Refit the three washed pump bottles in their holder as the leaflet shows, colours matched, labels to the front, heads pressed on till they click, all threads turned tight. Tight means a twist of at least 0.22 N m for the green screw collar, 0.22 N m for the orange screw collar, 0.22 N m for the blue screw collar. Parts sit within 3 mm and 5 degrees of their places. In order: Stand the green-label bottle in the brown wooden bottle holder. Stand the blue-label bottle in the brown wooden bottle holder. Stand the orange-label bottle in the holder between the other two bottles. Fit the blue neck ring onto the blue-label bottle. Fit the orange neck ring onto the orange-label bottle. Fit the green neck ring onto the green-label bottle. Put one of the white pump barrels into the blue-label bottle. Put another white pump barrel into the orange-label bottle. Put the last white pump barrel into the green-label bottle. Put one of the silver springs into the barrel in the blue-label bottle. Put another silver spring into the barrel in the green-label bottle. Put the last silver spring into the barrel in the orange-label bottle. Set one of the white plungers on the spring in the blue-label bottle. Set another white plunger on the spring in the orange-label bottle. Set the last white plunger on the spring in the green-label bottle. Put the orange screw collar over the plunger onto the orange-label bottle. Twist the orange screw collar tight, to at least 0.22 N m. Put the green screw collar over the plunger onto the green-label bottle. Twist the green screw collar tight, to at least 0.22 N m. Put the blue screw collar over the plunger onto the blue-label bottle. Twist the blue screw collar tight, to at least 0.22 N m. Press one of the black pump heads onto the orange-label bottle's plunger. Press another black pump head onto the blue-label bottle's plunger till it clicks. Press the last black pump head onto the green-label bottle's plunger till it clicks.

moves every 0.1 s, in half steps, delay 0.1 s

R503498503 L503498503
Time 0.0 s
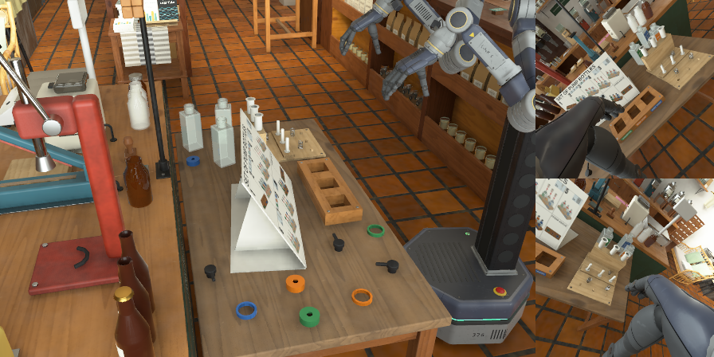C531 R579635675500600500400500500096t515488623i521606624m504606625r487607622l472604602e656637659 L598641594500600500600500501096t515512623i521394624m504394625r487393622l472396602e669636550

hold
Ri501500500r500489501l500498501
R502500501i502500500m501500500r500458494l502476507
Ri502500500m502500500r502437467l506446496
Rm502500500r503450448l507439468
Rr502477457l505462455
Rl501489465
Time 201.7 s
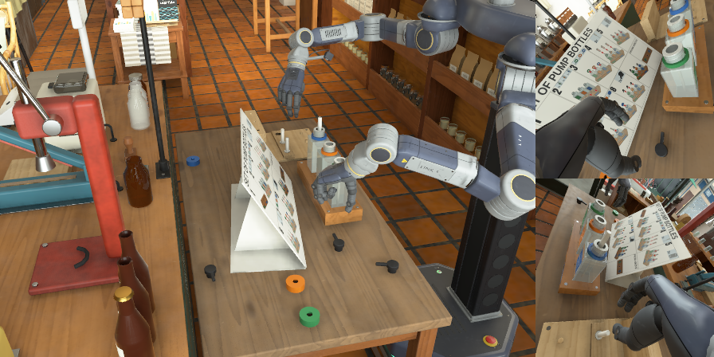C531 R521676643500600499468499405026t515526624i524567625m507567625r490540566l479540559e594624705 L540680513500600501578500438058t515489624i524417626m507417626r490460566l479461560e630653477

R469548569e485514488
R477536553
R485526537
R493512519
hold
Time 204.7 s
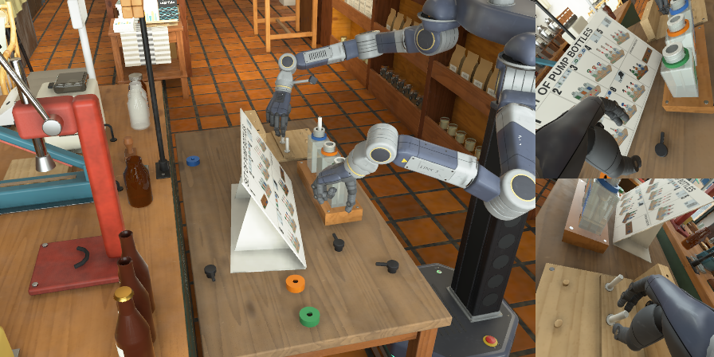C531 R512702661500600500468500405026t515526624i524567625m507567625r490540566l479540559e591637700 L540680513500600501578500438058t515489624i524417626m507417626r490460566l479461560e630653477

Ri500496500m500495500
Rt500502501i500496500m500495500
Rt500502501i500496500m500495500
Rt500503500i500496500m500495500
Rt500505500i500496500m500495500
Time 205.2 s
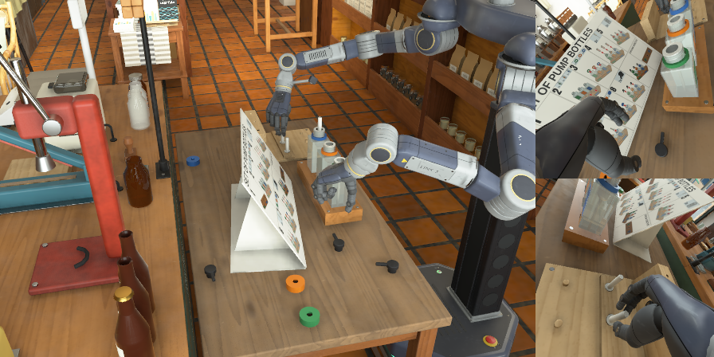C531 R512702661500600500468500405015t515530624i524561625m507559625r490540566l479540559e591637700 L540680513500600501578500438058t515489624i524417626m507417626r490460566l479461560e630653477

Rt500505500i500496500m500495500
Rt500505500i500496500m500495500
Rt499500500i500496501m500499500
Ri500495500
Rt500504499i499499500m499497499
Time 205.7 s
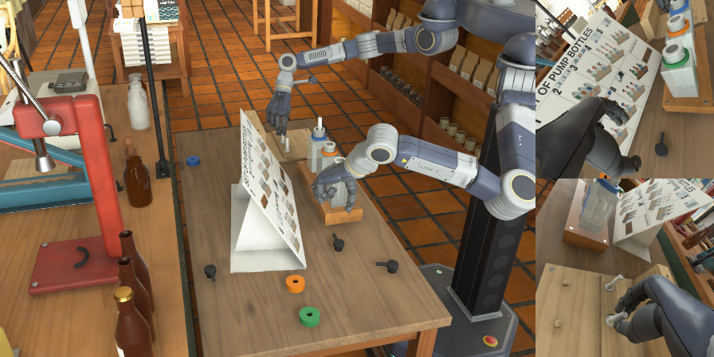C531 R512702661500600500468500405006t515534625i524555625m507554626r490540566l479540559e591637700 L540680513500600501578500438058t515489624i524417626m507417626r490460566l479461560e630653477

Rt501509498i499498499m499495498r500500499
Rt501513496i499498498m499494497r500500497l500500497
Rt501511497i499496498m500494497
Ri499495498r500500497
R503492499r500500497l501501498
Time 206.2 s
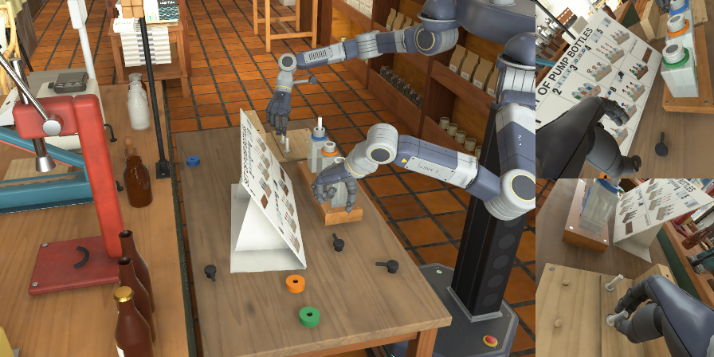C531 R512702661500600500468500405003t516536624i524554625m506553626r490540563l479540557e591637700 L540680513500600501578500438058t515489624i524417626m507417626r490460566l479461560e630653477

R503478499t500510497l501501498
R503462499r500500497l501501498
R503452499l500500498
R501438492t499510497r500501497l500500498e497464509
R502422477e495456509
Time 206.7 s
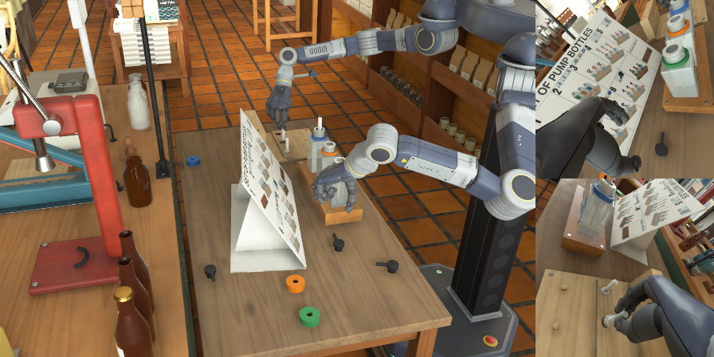C531 R512695661500600500468500405003t516535624i524554625m507553626r490540560l479541554e591634701 L540680513500600501578500438058t515489624i524417626m507417626r490460566l479461560e630653477

R504420455r500501498l500501498e490460503
R506432425e482464496
R508446401e474470489
R513456388r500501499e468474482
R520462384e464476476
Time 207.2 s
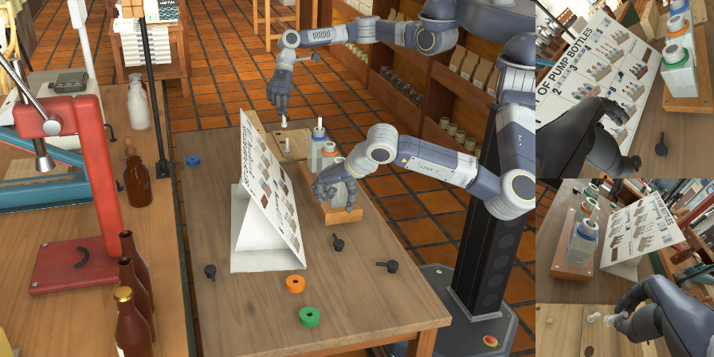C531 R512676645500600500468500405003t515536624i524554625m507553626r490541557l478542551e588623702 L540680513500600501578500438058t515489624i524417626m507417626r490460566l479461560e630653477

R527462382e465474474
R537462386e463468472
R546462391e467464473
R553462394e470462472
R559462396e466462464
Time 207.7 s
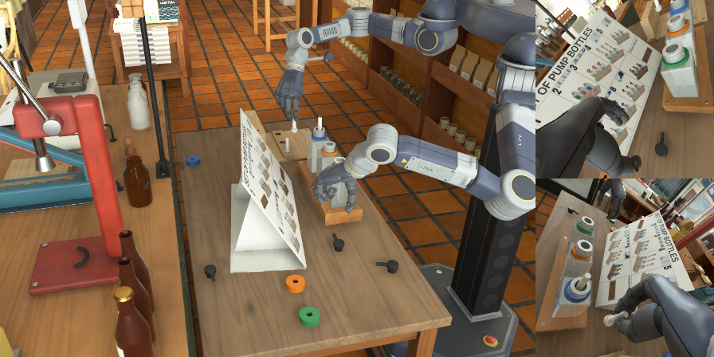C531 R521666613500600500468501405003t515536624i524554625m507553626r490542556l478542551e579614695 L540680513500600501578500438058t515489624i524417626m507417626r490460566l479461560e630653477

R565462402e467458461
R570464412e473456463
R565472426e477462464
R554476439e480470467
R538490459e484482473
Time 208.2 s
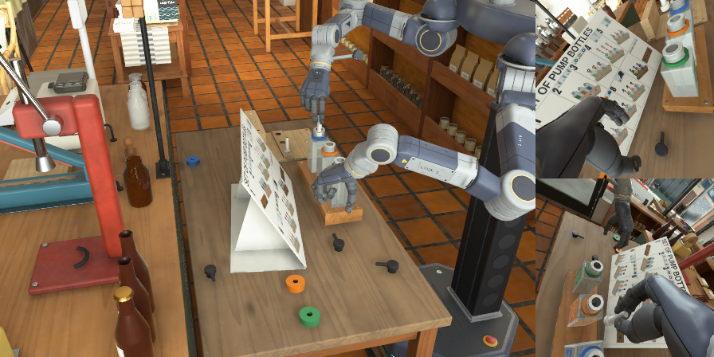C531 R538657587500600500468500405003t515536624i524554625m507553626r490542556l478542551e571602686 L540680513500600501578500438058t515489624i524417626m507417626r490460566l479461560e630653477

R523510477e489496483
R512518490
hold
hold
hold
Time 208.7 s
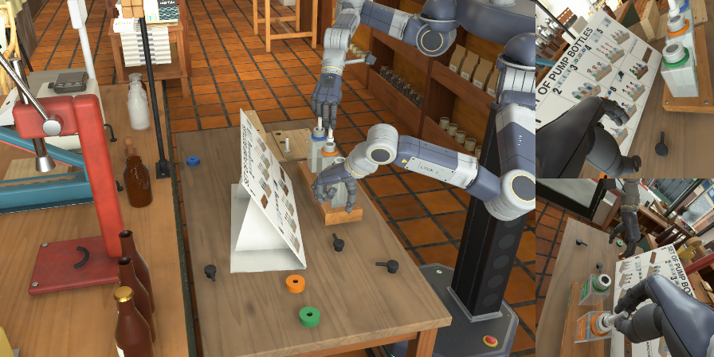C531 R544658581500600500468500405003t515536624i524554625m507553626r490542556l478542551e569600681 L540680513500600501578500438058t515489624i524417626m507417626r490460566l479461560e630653477

hold
hold
R501500503
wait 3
R504500501499500502500
R503502499501500504500
R503502499
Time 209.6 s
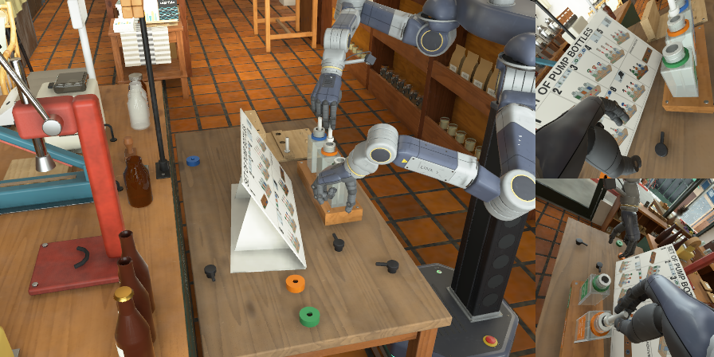C531 R544658581500600500468500405003t515536624i524554625m507553626r490542556l478542551e569600682 L540680513500600501578500438058t515489624i524417626m507417626r490460566l479461560e630653477

R503504499
R502506501
R502508501
R503508503
R504508501
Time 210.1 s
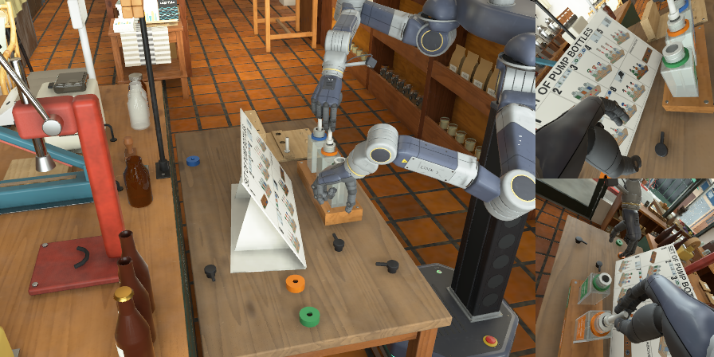C531 R543660580498600500468500405003t515536624i524554625m507553626r490542556l478542551e568601681 L540680513500600501578500438058t515489624i524417626m507417626r490460566l479461560e630653477

R502510501
R502510501
R502510501
R502510501
R504508501
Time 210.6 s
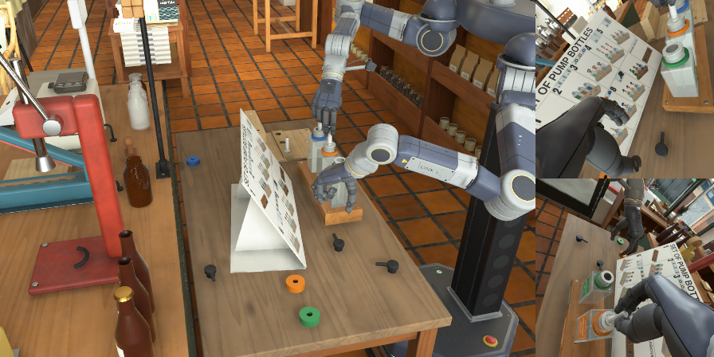C531 R543662580498600500468500405003t515536624i524554625m507553626r490542556l478542551e568602681 L540680513500600501578500438058t515489624i524417626m507417626r490460566l479461560e630653477

R501508503
R501508503
R502510501
R502508501
hold
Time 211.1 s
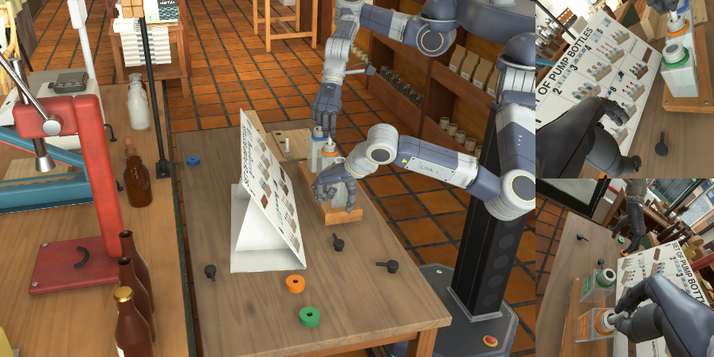C531 R543665581498600500468500405003t515536624i524554625m507553626r490542556l478542551e568604681 L540680513500600501578500438058t515489624i524417626m507417626r490460566l479461560e630653477

hold
hold
R504500501t499505499i499498500m500497499
Rt499500500i500499500m500499500
Rt500499500i500501500m500501500
R502500501t500498499i500503499m500503499
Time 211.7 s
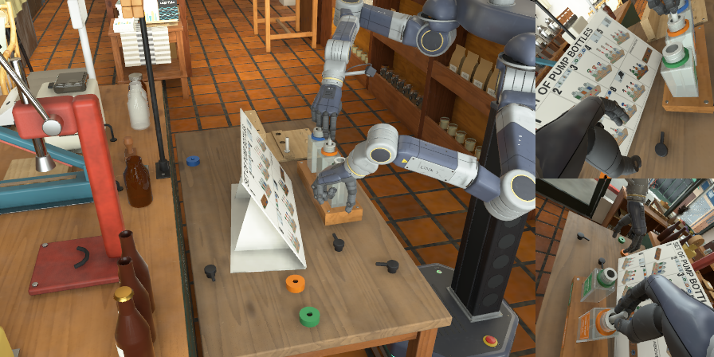C531 R544666581498600500468500405004t515535625i524554626m507554626r490542556l478542551e568604681 L540680513500600501578500438058t515489624i524417626m507417626r490460566l479461560e630653477

R502498501t500497499i500505499m500504499
R502492501t500492500i501510500m500511500r500499502l500499501e500494500
R502472501t500491500i500511500m500512500l500499504e501482496
R501454503t500496500r500499506l500499503e504478499
R495454509500502500500t500499500m500503500r500499504l501499505e507482505
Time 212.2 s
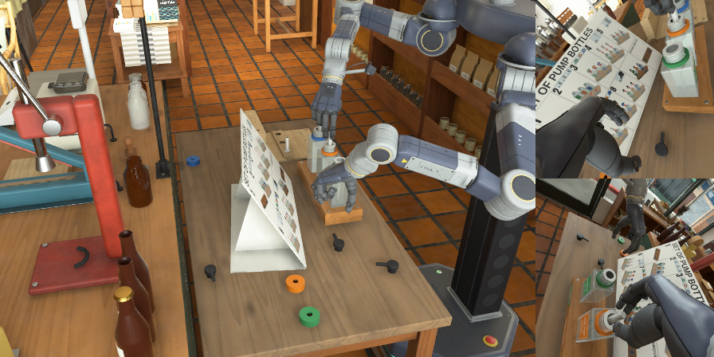C531 R544663580498600500468500405022t515527624i525564625m507564626r490541558l478541553e568602681 L540680513500600501578500438058t515489624i524417626m507417626r490460566l479461560e630653477

R486466516500504500500l500500503
R470492532500504500500r500500502l500500503
R453516547500504500500r500500502
R441534568500506500500e518538532
R433544584500506500500r500500502l500500501e523544536
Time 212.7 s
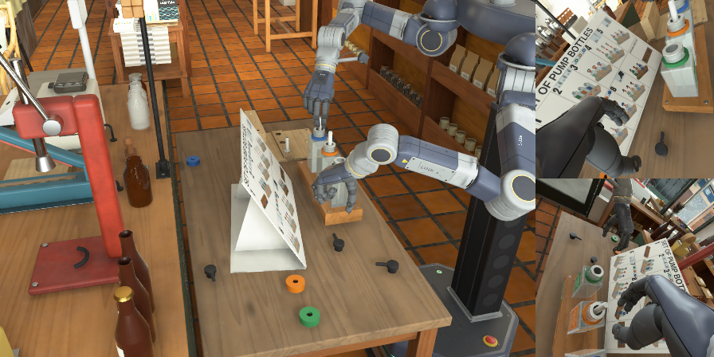C531 R537658587498600500465500406027t515526624i524568625m507567626r490540563l478540558e571602685 L540680513500600501578500438058t515489624i524417626m507417626r490460566l479461560e630653477

R436548594500506500500r500500502e527552537
R444550601500508500500l501499501e531548537
R454550609500508500500l501499501e538546537
R464550612500508500500e542544536
R475548612500508500500e544542533
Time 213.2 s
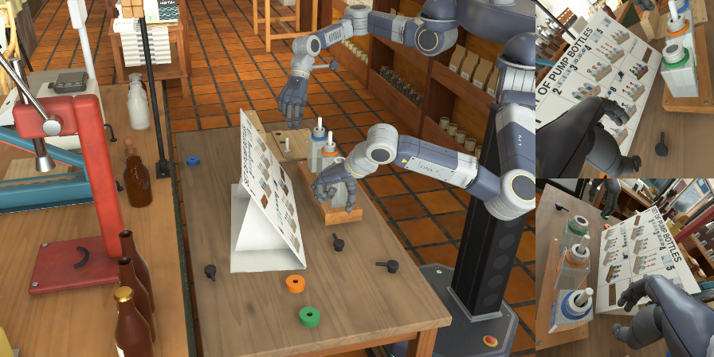C531 R520672613499600500459500409027t515526624i524568625m507567626r490540565l479539559e580615696 L540680513500600501578500438058t515489624i524417626m507417626r490460566l479461560e630653477

R484546609500506500500e543540528
R491540595500506500500e537530522
R498534576502506501500
R502532547
R502532524501502498500
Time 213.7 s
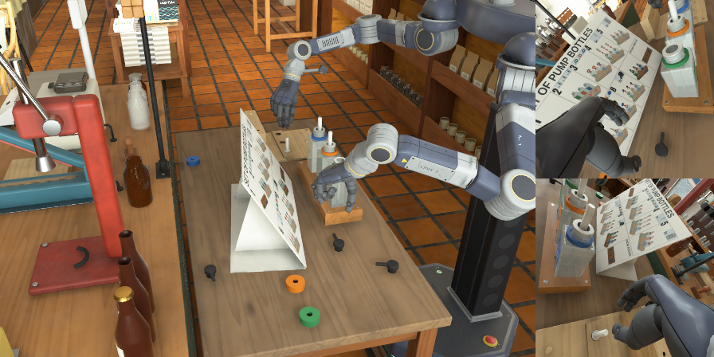C531 R515683639499600499454499411027t515526624i524568625m507567626r490540566l479539560e592625704 L540680513500600501578500438058t515489624i524417626m507417626r490460566l479461560e630653477

R501520509
hold
hold
hold
hold
hold
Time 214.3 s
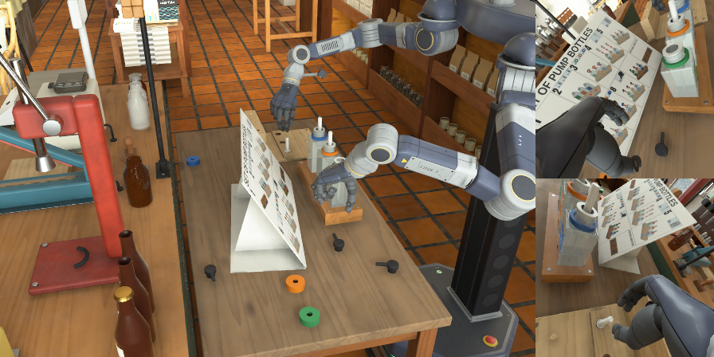C531 R515689644500600500452500412027t515526624i524568625m507567626r490540566l479539560e593628704 L540680513500600501578500438058t515489624i524417626m507417626r490460566l479461560e630653477

hold
R503498499
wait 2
R501510498
R501524498
R503534499e498514495
R502536501
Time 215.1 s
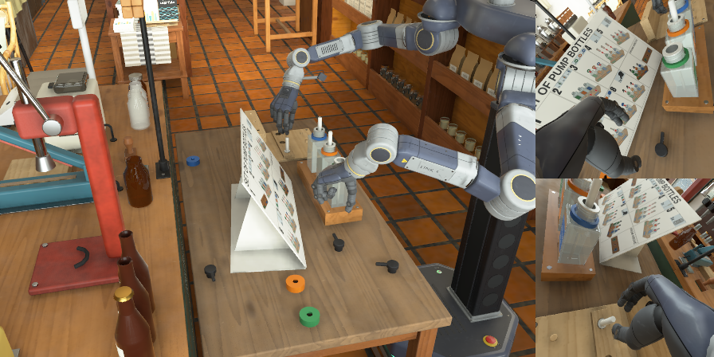C531 R515691644500600500452500412027t515526624i524568625m507567626r490540566l479539560e593630704 L540680513500600501578500438058t515489624i524417626m507417626r490460566l479461560e630653477

R502536501
R503532499
R503526499
R502520501501500503500
R502512501
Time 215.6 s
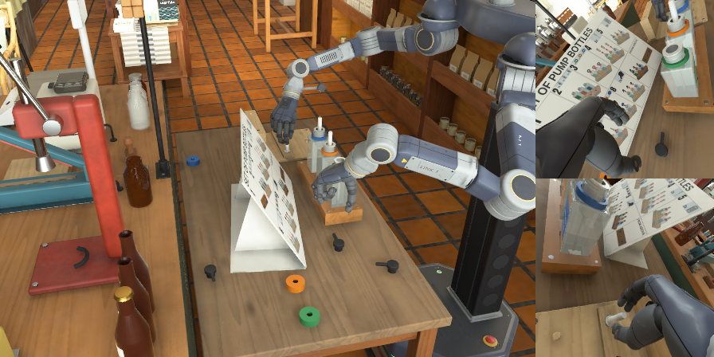C531 R515701644500600500452500412027t515526624i524568625m507567626r490540566l479539560e593634702 L540680513500600501578500438058t515489624i524417626m507417626r490460566l479461560e630653477

hold
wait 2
Rt500505500i499496500m500494500
R503498499
Rt500505500i500496500m500494499
Rt500504500i500496500m500494499
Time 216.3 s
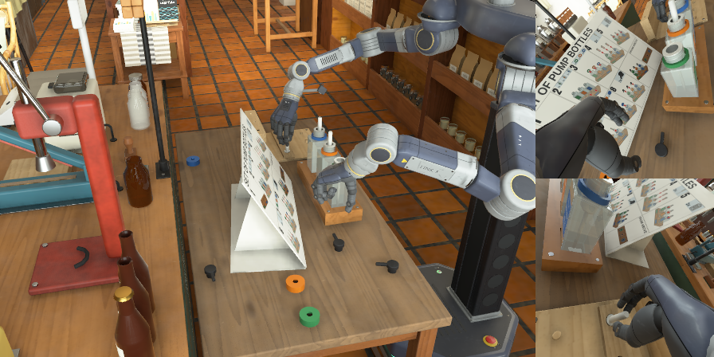C531 R515702644499600500452500412018t515530624i523564625m507562626r490540566l479539560e593635702 L540680513500600501578500438058t515489624i524417626m507417626r490460566l479461560e630653477

Rt500504500i500496500m500495500
Rt500504500i500496500m500496500
Rt500504500i500496500m500495500
Rt500505500i500496500m500495500
Rt500499500i500496500m499500500
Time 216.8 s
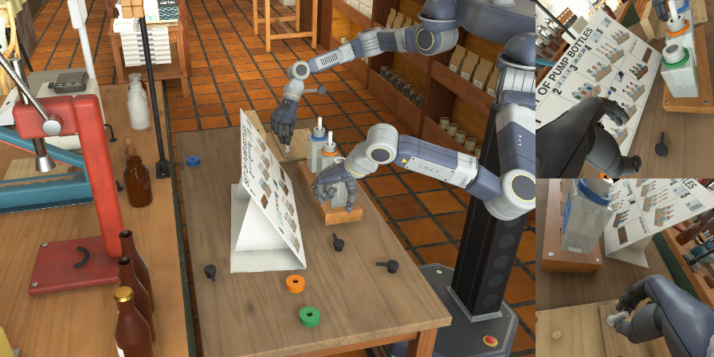C531 R515702644499600500452500412008t515534625i524558625m507556626r490540566l479539560e593635702 L540680513500600501578500438058t515489624i524417626m507417626r490460566l479461560e630653477

Ri500496500
Ri500496500
Ri500495500
Rt500505499i500499499m500498499
Rt500509498i499499499m500496499r500500498l500500498
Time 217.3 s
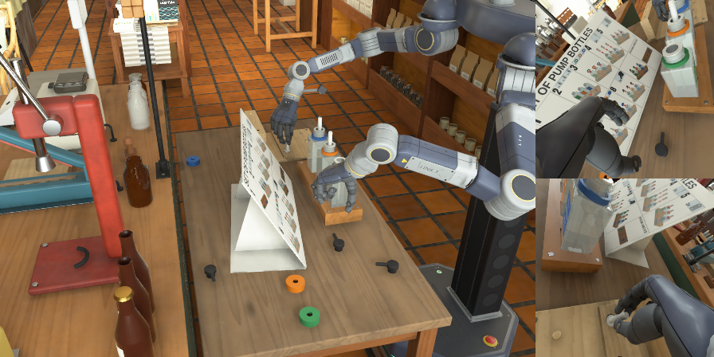C531 R515702644499600500452500412007t515533625i524553626m506556625r490540566l479539560e593635702 L540680513500600501578500438058t515489624i524417626m507417626r490460566l479461560e630653477

Rt500508498m500497499r500500497
Rt500507498i499497499m500496498l501500497
R502490501t500507498r500500497
R502476501t500508497i499496498r500500497l501500498
R503460497l500500498e494476504
